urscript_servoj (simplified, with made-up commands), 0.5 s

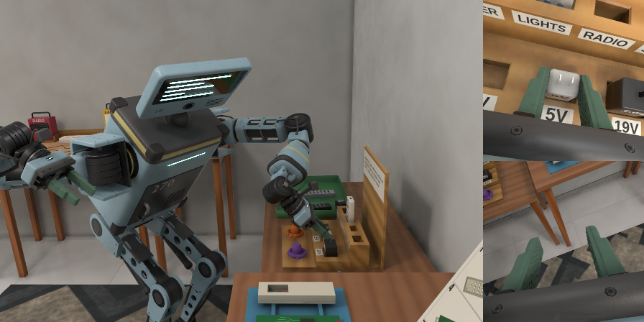R joints 130 131 -57 133 129 -63 -18, 336 -449 320, 73 32 -60, 40 -92 1, 50. L joints 136 21 -115 100 50 -88 -57, 636 158 47, 59 40 -70, 57 -82 0, 32. Torso joints 190. Base. Camera 1185 -879 643, -62 73 -29, 77 63 -5
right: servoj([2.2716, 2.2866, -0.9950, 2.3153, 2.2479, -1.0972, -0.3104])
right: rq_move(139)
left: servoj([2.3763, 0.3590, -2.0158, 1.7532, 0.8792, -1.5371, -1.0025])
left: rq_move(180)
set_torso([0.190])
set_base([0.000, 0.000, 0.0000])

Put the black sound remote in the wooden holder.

left: servoj([2.3803, 0.3589, -2.0123, 1.7607, 0.8833, -1.5442, -1.0005])
left: rq_move(157)
